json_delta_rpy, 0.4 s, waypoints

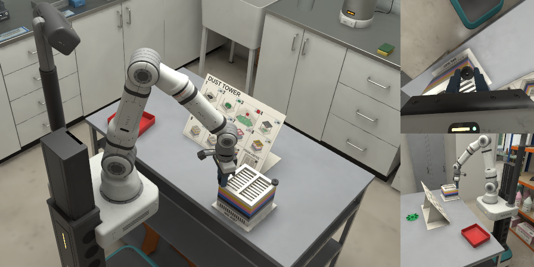R 312 -282 1000, 1 0 -100, 46 89 0, 27. Base. Camera -685 -1037 2283, 57 50 -65, 70 -72 6

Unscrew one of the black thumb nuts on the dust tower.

{"arm": {"position": {"x": 0.0, "y": 0.0, "z": 0.8}, "rotation": {"roll": -0.3, "pitch": 0.4, "yaw": 55.1}, "grip": 0.17}, "base": {"forward": 0.2, "left": 0.0, "turn_left": 0.0}}
